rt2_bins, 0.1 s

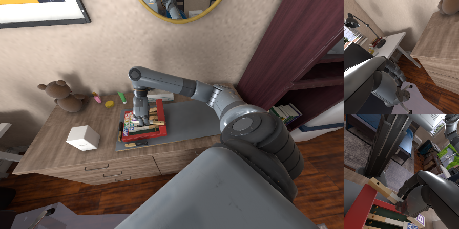R 461 -176 161, 0 0 -100, -74 67 0, 7, tips 17 35 123, 25 59 125, 6 58 125, -13 42 56. L 439 454 176, 2 -1 -100, -90 -43 -1, 23, tips 17 -27 124, 25 -67 125, 6 -67 125, -14 -68 121. Base. Head -38 52. Camera 110 -81 649, 49 -36 -79, -61 -79 -2

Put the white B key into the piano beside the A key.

0 132 135 128 128 130 141 255 129 127 128 128 127 128 128 128 128 128 129 128 128 128 128 128 128 128 193 128 128 128 128 128 128 128 128 128 128 128 128 128 128 128 128 128
